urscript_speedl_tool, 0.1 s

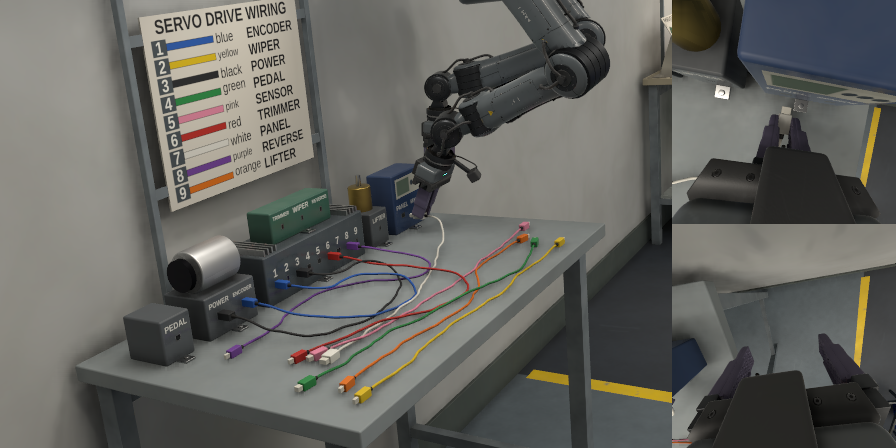R 213 504 2281, -8 100 4, 54 1 84, 94. L 136 537 1989, -34 91 24, 57 0 82, 17. Base. Camera 1411, -3 27 96, 99 11 0

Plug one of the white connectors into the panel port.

speedl(in_tool([0.000, 0.000, 0.000, 0.00, 0.00, 0.00]), a=5) # right
rq_move(0) # right
speedl(in_tool([0.030, -0.010, 0.014, 0.02, 0.00, -0.04]), a=5) # left
rq_move(255) # left
set_base([0.000, 0.000, 0.00])
